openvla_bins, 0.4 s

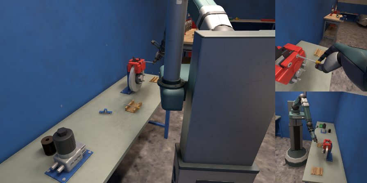R 128 -222 1306, -50 67 55, 46 -33 82, 1, tips 16 35 124, 17 58 125, 6 45 63. Base. Camera 671, -1 -89 -46

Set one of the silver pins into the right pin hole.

112 125 134 121 128 132 0 127 119 131 126 137 132 128 128 128 128 128 128
